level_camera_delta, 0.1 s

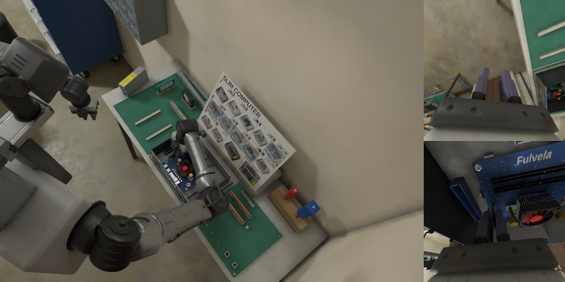R -54 1187 525, -20 97 -16, 61 0 -79, 10. L -418 1053 616, 1 100 0, 100 -1 3, 24. Base. Camera 1254, 7 90 44, 100 -8 0

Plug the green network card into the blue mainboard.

R498516500502501498490 L499499501500500500501 B500500500
